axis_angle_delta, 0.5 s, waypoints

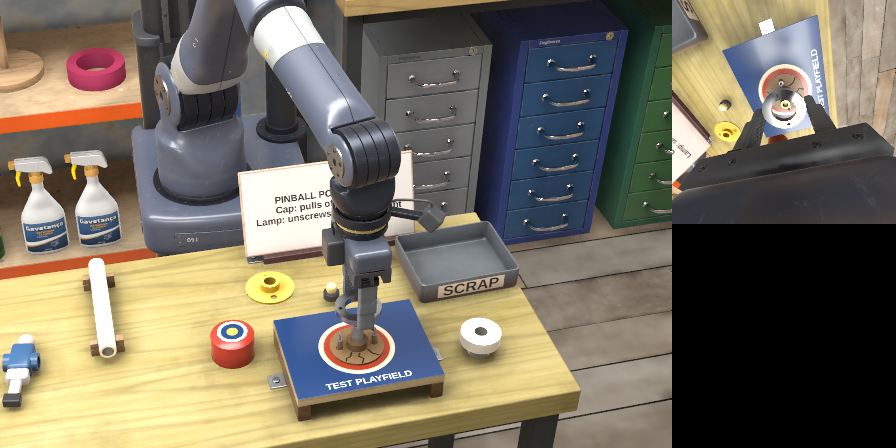R 568 145 114, 0 0 -100, 100 4 0, 58. Camera 1597 -119 1036, -78 18 -60, 21 98 2

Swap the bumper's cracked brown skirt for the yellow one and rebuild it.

position: -7.2 2.8 -0.6; rotation: -0.28 0.96 0.03 0.1; gripper: 5.0
